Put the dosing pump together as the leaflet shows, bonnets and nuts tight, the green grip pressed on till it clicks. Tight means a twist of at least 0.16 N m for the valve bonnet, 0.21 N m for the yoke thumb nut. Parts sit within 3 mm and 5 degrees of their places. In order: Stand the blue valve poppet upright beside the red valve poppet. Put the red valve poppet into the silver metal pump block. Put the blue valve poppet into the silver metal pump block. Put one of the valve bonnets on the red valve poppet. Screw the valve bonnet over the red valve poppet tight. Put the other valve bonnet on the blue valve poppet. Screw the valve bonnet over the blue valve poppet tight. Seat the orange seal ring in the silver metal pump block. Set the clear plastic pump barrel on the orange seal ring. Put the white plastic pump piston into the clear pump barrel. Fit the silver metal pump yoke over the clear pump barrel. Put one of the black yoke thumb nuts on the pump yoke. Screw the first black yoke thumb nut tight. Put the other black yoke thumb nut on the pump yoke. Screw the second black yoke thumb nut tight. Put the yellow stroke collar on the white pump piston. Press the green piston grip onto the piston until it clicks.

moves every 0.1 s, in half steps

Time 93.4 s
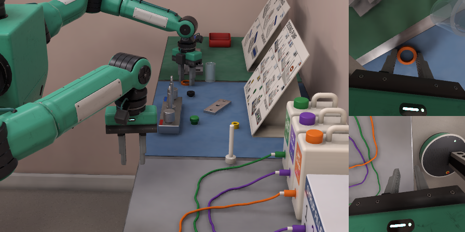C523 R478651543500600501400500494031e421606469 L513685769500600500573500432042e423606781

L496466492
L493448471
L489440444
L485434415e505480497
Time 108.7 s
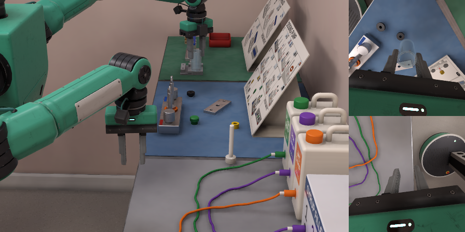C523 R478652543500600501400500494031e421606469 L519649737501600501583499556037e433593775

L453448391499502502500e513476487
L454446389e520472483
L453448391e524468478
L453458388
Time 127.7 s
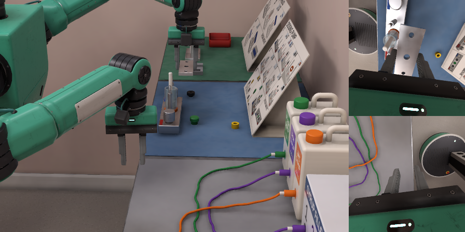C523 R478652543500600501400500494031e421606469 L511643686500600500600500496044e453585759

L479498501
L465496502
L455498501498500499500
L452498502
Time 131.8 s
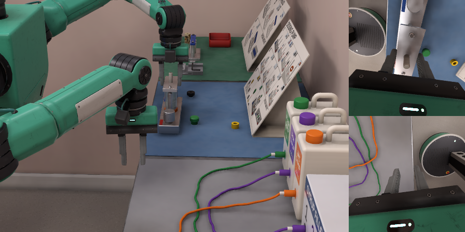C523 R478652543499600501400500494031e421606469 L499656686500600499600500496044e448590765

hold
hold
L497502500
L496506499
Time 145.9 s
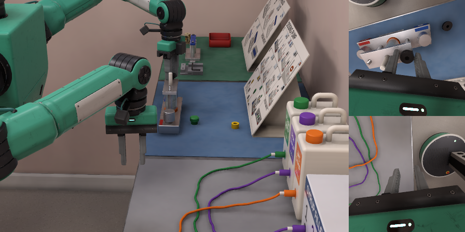C523 R478652543500600501400500494031e421606469 L500655698501600499535501594034e440591770

L497498500500378500500
L497498500499376502500
L497498500499376502500e503492497
L499498502499378502500
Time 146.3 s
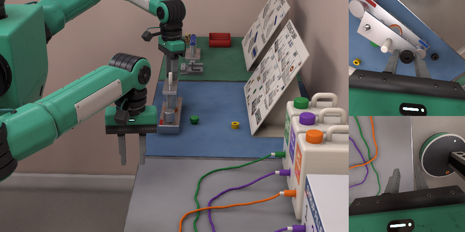C523 R478651543500600501400500494031e421606469 L500655698501600499449501586034e440589770

L497498500500378500500e502486494
L497500500500378500500
L498498499500378500500
L498498499499376502500e504490495
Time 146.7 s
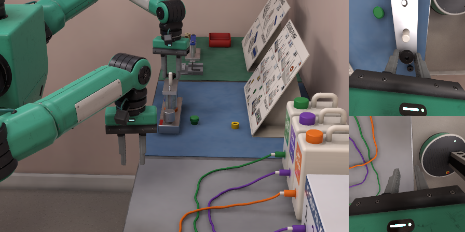C523 R478652543500600501400500494031e421606469 L500655698501600499401501515034e440588770

L499498502499384502481
L499498502500426500500
hold
L497498500500496500500
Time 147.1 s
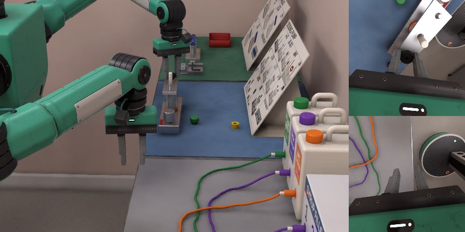C523 R478652543500600501400500494031e421606469 L500655698501600499408500461027e440586769

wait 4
L496500502
hold
hold
L496500502500550500500e503498497
L496500502501600498500
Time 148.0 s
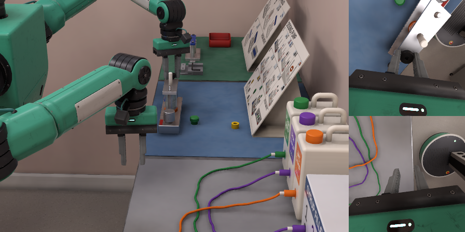C523 R478652543500600501400500494031e421606469 L500655698501600499404500473027e439586769

L496500502501622498500
L499500502501624498500e504510501
L499500502500624497500
L499500502500624497500e503506500
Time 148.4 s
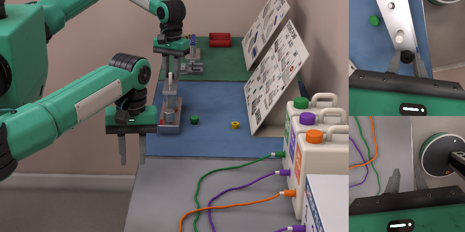C523 R478652543500600501400500494031e421606469 L499655698500600499418501557027e440588770

L499500502500624497500
L499500502500624497500
L499500502500622497500e502508501
L499500502500622497500
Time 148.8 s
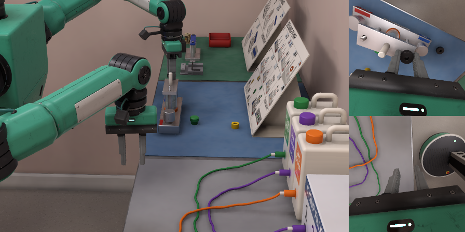C523 R478652543500600501400500494031e421606469 L499655698500600500493500600027e440590770

L499500502498624499500
L497500500498624499500e503508500
L497500500498624499500
L497500500498624499500e504506498
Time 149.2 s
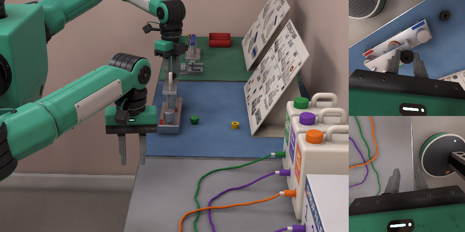C523 R478652543500600501400500494031e421606469 L499655698501600500574500568027e440592770

L497500500498622499500
L497500500498624499500e501502498
L497500500500624497500
L497500500500622497500
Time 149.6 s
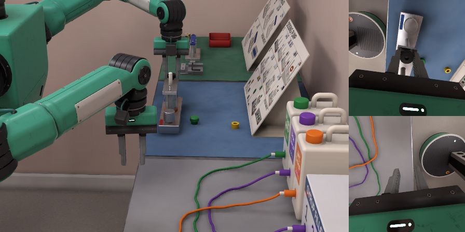C523 R478652543500600501400500494031e421606469 L500655698501600499599499486027e440593771

L497500500500624497500e503506500
L497500500500624497500
L497500500500622497500
L497500500500622497500e503508500
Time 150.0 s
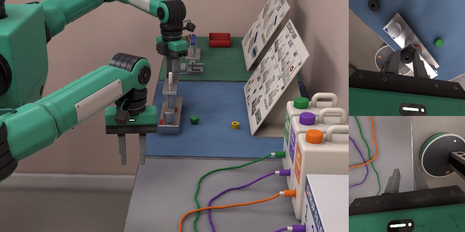C523 R478652543500600501400500494031e421606469 L500655698500600500551499414027e440594771

L497500500500622497500
L497500500498624499500
L497500500498624499500e503508500
L497500500498616499500
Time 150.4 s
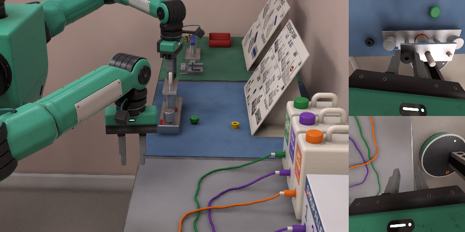C523 R478652543500600501400500494031e421606469 L500655698501600500465500406027e441596771

L497500500498572499500
L497500500498528499510
L497500500498502499507
L497498500500488500500
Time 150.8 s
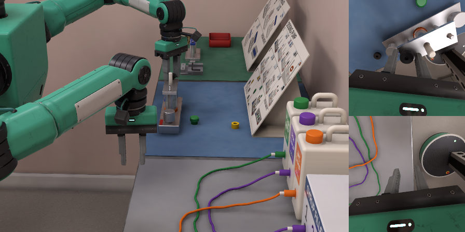C523 R478652543500600501400500494031e421606469 L499655698501600499437500422036e440597771

L497496500500448500500e504494495
L497498500500406500500
L497498500500382500500e498488499
L499498502499378502500
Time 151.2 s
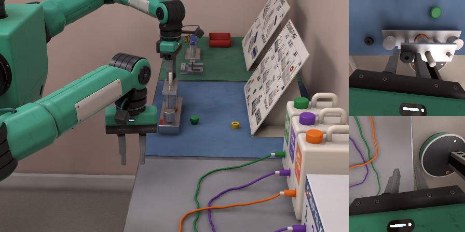C523 R478652543500600501400500494031e421606469 L499655698501600499489500401034e440595771

L500498500499378502500
L498498499500378500500e504496498
L497498500500376500500
L497498500500378500500e503492497
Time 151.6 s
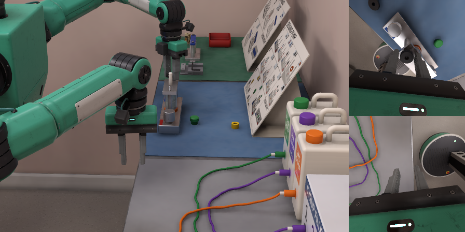C523 R478651543500600501400500494031e421606469 L499655698501600499570499429034e440594771

L497500500499378502500
L498498499499378502500e505490494
L499498502499378502500
L499498502500378500500e502486494
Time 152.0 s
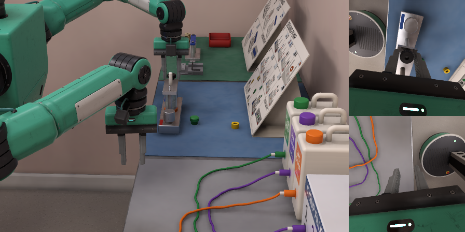C523 R478651543500600501400500494031e421606469 L500655698501600499600499499034e440593771

L497498500500376500500
L497498500499378502500
L497498500499376502500e504492495
L497498500499376502500
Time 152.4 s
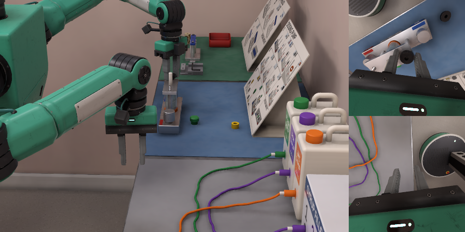C523 R478651543500600501400500494031e421606469 L499655698501600499555500584034e440591771

L498498499499378502500
L497500500499378502500e504494495
L499500502499378502500
L497498500500378500500e504490495
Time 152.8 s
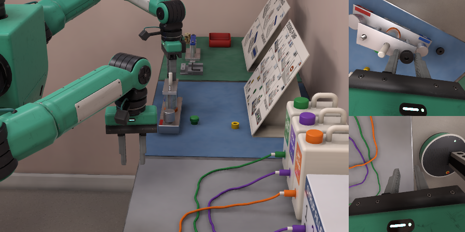C523 R478652543500600501400500494031e421606469 L500655698501600499470501595034e440590770

L497498500500378500500
L497498500499378502500e502486494
L497498500499378502500
L499498502499378502500
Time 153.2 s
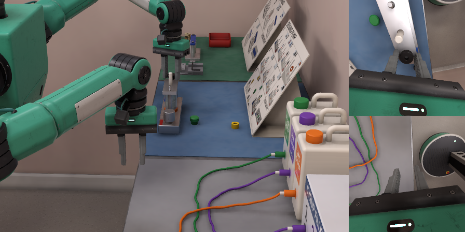C523 R478652543500600501400500494031e421606469 L499655698501600499407501537034e439588770

L497498500500378500500e504494495
L497498500500384500481
L497498500500426500500
L497500500500472500500
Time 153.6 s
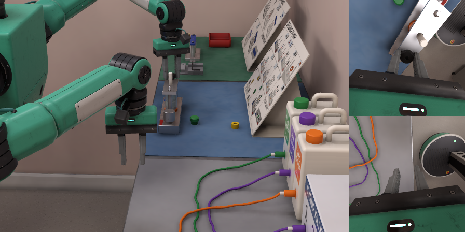C523 R478652543500600501400500494031e421606469 L500655698501600499406501466027e439587770

L497500500
hold
hold
L497500500500550500500e503496497
L497500500500600500500
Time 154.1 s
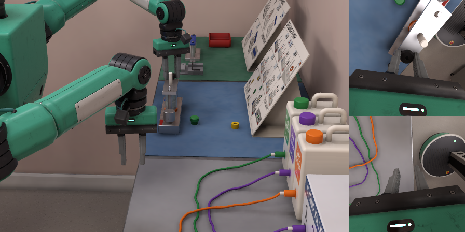C523 R478652543500600501400500494031e421606469 L500655698501600499404501473027e439586769

L497500500500622500500
L497500500501624498500e504510501
L497500500501624498500
L497500500501624498500e503504500
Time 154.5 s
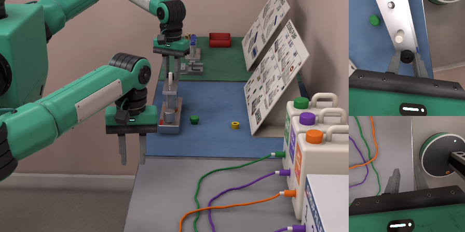C523 R478651543500600501400500494031e421606469 L500655698501600499418501557027e440588770

L497500500498624499500
L497500500500624497500
L497500500500624497500e503506500
L497500500498622499500
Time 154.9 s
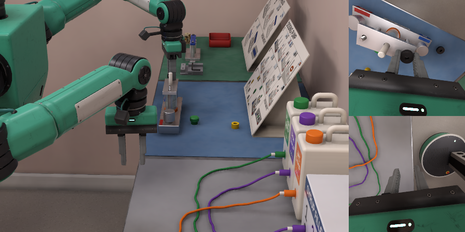C523 R478652543500600501400500494031e421606469 L500655698501600500494501600027e440590770

L497500500498624499500
L497500500498624499500e503508500
L497500500498624499500
L497500500500624497500
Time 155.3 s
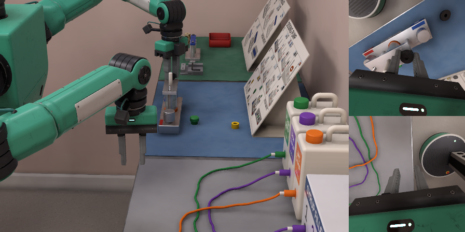C523 R478652543500600501400500494031e421606469 L500655698501600499574500568027e440591770

L497500500500624497500e503508500
L497500500501624498500
L497500500501622498500e504504498
L497500500500622497500
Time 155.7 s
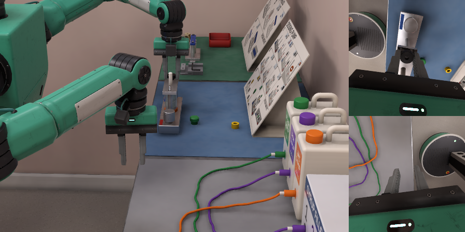C523 R478652543500600501400500494031e421606469 L499655698500600499599500485027e440593771

L497500500500624497500e504506498
L497500500500624497500
L497500500500622497500e503506500
L497500500500622497500
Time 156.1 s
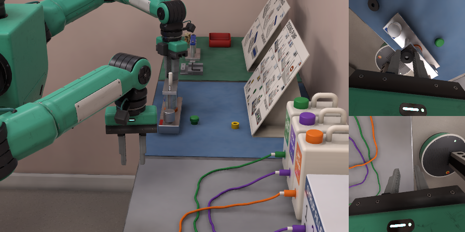C523 R478652543500600501400500494031e421606469 L499655698500600500551500414027e441594771

L497500500500624497500e499502502
L497500500500624497500
L497500500498622499500
L497500500498614499500e503508500
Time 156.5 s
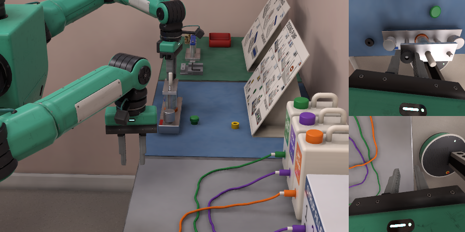C523 R478652543500600501400500494031e421606469 L499655698501600500465500406027e441596771

L497500500498574499500
L497500500498526499510
L497500500498502499507
L497498500500490500500
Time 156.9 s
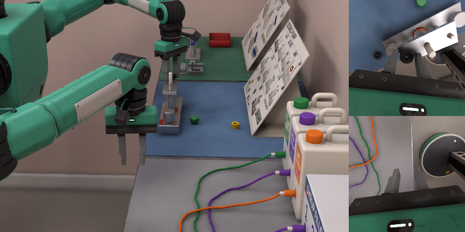C523 R478652543500600501400500494031e421606469 L499655698501600499437500422036e440596771

L500498500499448502500
L500498500499404502500e503494497
L497498500500382500500
L497496500500378500500e504494495
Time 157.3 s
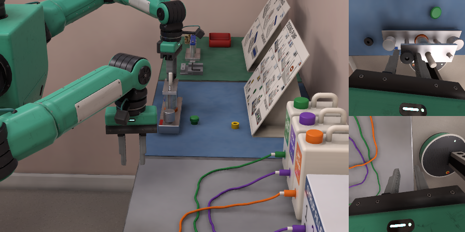C523 R478652543499600501400500494031e421606469 L499655698501600499489499401034e440595771

L497498500500376500500
L499498502500378500500e504492495
L497500500499378502500
L498498499499376502500e504492495
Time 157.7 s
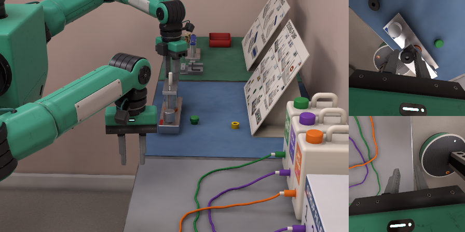C523 R478652543500600501400500494031e421606469 L499655698501600499570499429034e440594771

L498498499500378500500
L499498502500378500500e505492494
L497500500499378502500
L497498500499378502500e505492494
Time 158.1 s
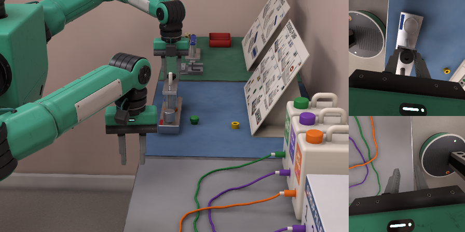C523 R478651543500600501400500494031e421606469 L500655698501600499600499498034e440593771

L497498500499376502500
L497498500500376500500e502486494
L497498500499378502500
L498498499499378502500
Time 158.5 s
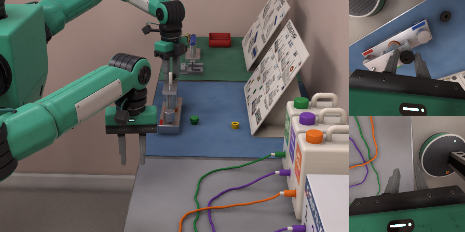C523 R478652543500600501400500494031e421606469 L499655698501600499555500583034e440591771

L499498502499378502500e504494495
L499498502502378501500
L497498500500378500500
L497500500499378502500e503492497
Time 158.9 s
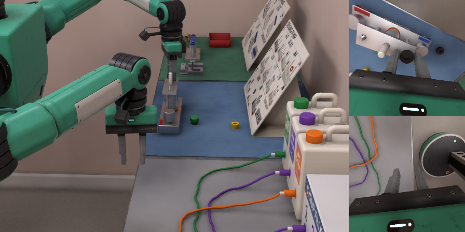C523 R478652543500600501400500494031e421606469 L499655698501600500470501596034e440590770

L497498500499378502500
L499498502500376500500e501486496
L497498500500376500500
L497498500499378502500
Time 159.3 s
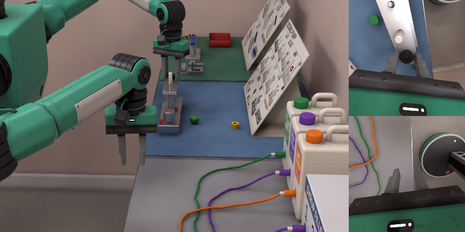C523 R478652543500600501400500494031e421606469 L499655698501600500407501537034e440588770

L498498499499378502500e503490497
L497500500500384500481
L497498500500426500500
L497498500500472500500
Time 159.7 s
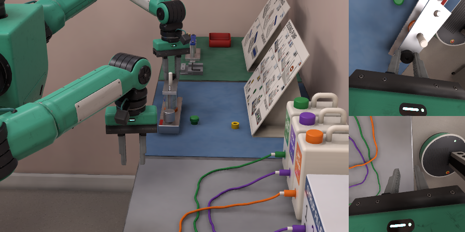C523 R478652543500600501400500494031e421606469 L500655698501600499407500464027e440587770

hold
L497498500500500500500
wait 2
L497498500500550500500
L497498500501600498500e504504498
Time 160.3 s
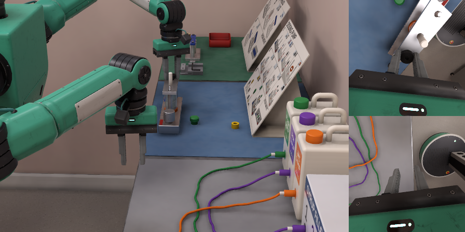C523 R478652543500600501400500494031e421606469 L500655698501600499403500474026e440587770

L497498500501620498500
L497498500500622497500e503506500
L497498500500624497500
L497498500500624497500
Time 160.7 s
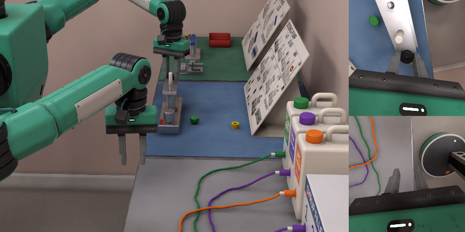C523 R478651543500600501400500494031e421606469 L500655698500600499412501548026e440589770

L497498500500624497500e503508500
L497498500500622497500
L497498500500624497500e500502500
L497498500498622499500
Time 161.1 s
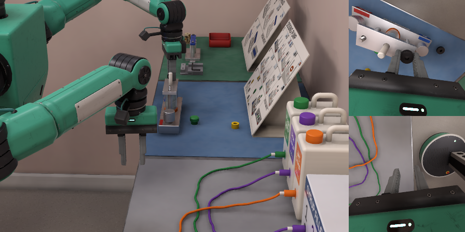C523 R478652543500600501400500494031e421606469 L500655698500600500483500599026e440590770

L497498500498622499500
L497498500498624499500e502508501
L497498500498624499500
L497498500498622499500
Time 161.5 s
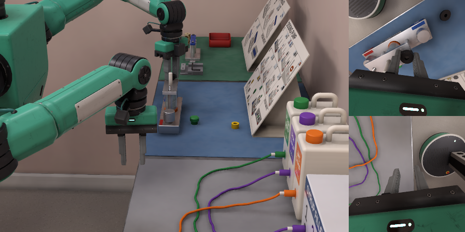C523 R478652543500600501400500494031e421606469 L500655698500600500574500567026e440592770

L497498500498624499500e502506501
L497498500500624497500
L497498500500624497500
L497498500500622497500e501502498
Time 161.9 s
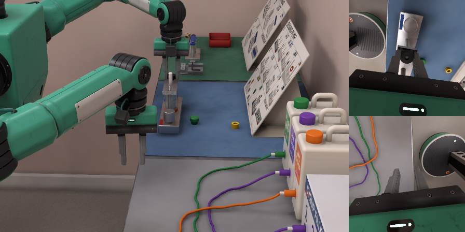C523 R478652543500600501400500494031e421606469 L499655698500600499599500485026e440594771

L497498500500622497500
L497498500500624497500
L497498500500624497500e500506503
L497498500500624497500
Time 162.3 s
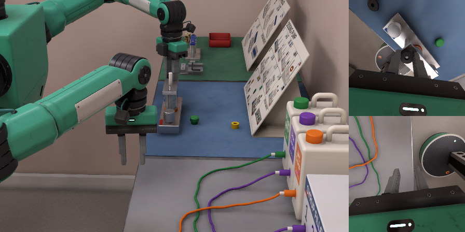C523 R478651543500600501400500494031e421606469 L499656698500600500550500414026e441594771

L497498500500622497500
L497498500500624497500e500504500
L497498500498624499500
L497498500498614499500
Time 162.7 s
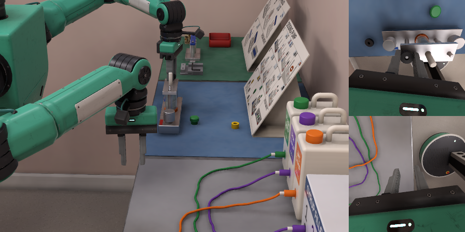C523 R478652543500600501400500494031e421606469 L499656698501600500475500403026e441595771

L497498500498572499500
L497498500498526499510
L497498500498502499508
L497498500498490499500
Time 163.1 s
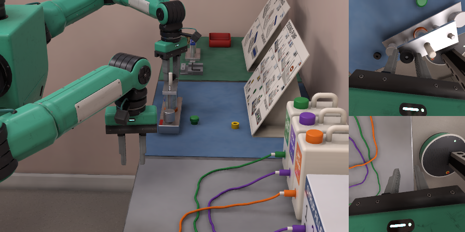C523 R478651543500600501400500494031e421606469 L499656698501600500437500422036e440597771

L500498500500450500500e504494498
L500500500499408502500
L498500499499386502500e503490497
L497500500499380502500
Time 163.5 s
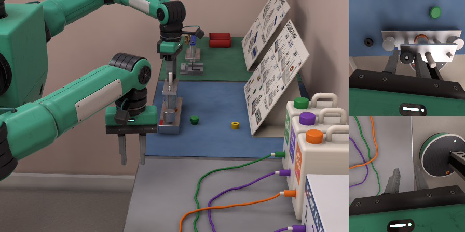C523 R478652543500600501400500494031e421606469 L499656698501600499487499401034e440596771

L497496500500380500500
L497498500500380500500e503492497
L497498500500380500500
L499498502499382502500
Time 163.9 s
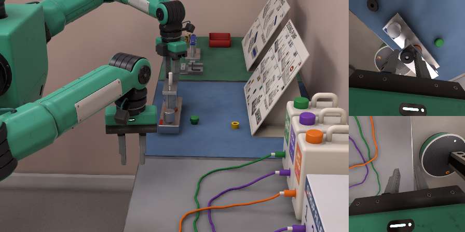C523 R478651543500600501400500494031e421606469 L499656698501600499559499420034e440594771

L499498502499382502500e504492495
L497498500499380502500
L498498499500380500500
L497500500500380503500e504492495
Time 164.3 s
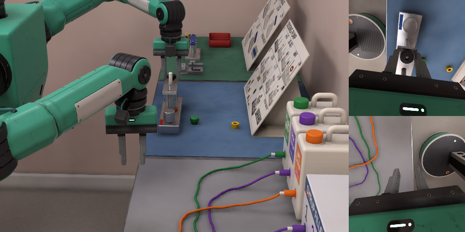C523 R478652543500600501400500494031e421606469 L499656698501600499600499504034e440594771

L497498500500380503500
L497498500499380502500
L497498500500380500500e503492497
L497498500500382500500
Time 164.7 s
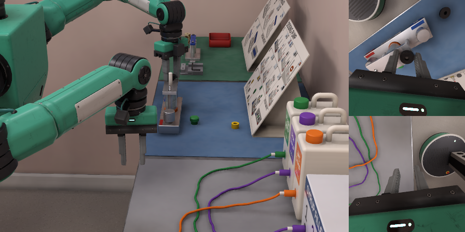C523 R478651543500600501400500494031e421606469 L499656698501600499562500579034e440592771

L498498499500382500500e504490495
L497500500499388502481
L499498502499428502500
L499498502500472500500
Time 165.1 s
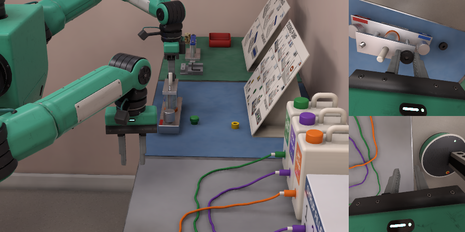C523 R478652543500600501400500494031e421606469 L499656698501600499497501600027e440591770

hold
hold
hold
L499498502500540500500e503496497
L499498502500580500500
